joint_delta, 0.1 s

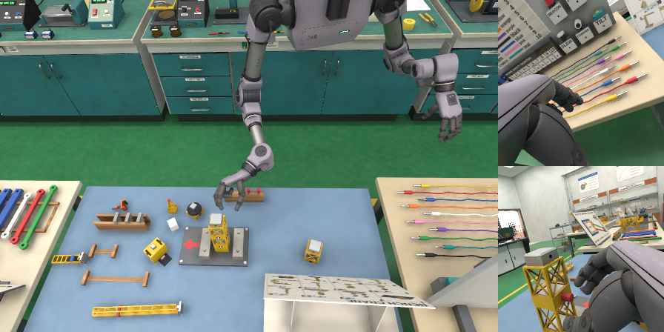R joints -7 12 86 -65 -57 144, 473 -478 879, 74 -32 -59, -17 -94 30, 39, tips 15 20 124, 23 75 125, 5 74 125, -11 40 65, -27 38 59. L joints -11 28 138 19 -87 20, 395 329 968, 0 0 -100, -100 0 0, 96, tips 15 12 123, 26 -105 124, 5 -106 125, -16 -106 122, -40 -102 103. Torso joints 494. Base. Camera 1028 -508 1802, -61 12 -79, 24 97 -4

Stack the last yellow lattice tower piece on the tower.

R508462527520525360514t500492500i501506500m500508500r500500500l500500500 L501498500499499499500t500500500m500500500 B500500500
